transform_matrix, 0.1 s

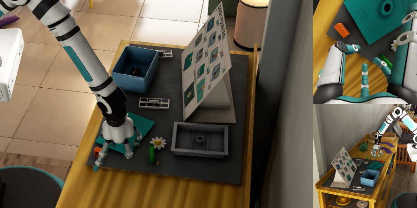R 523 -198 87, 8 16 -98, 89 -45 0, 48, tips 0 -32 146, 113 -37 129, 19 26 147, -19 26 147, -113 -37 129. Base. Camera 587 -1390 1338, 3 75 -67, 100 -4 0
matrix: 0.439 0.895 0.083 0.523 0.880 -0.447 0.162 -0.198 0.182 0.001 -0.983 0.087; gripper: 0.048; thumb: 0.000 -0.032 0.146; index: 0.113 -0.037 0.129; middle: 0.019 0.026 0.147; ring: -0.019 0.026 0.147; little: -0.113 -0.037 0.129
base: 0.000 0.000 0.000

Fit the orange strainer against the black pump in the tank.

matrix: 0.419 0.905 0.077 0.495 0.890 -0.426 0.164 -0.186 0.182 0.000 -0.983 0.087; gripper: 0.049
